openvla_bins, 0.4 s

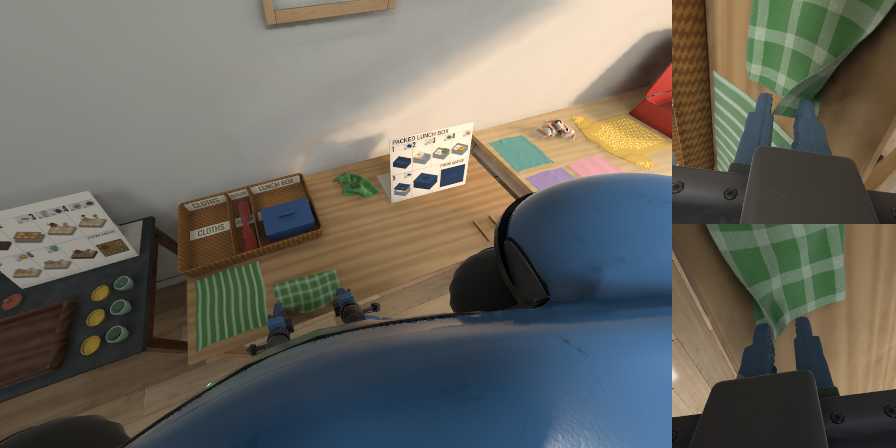R 20 265 842, -19 -9 98, -24 -96 -13, 21. L -205 311 813, -22 -29 93, 18 92 33, 21. Base. Camera 1656, 0 -52 -85

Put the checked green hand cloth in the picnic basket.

145 122 131 117 130 125 56 108 135 124 109 133 125 57 128 128 128
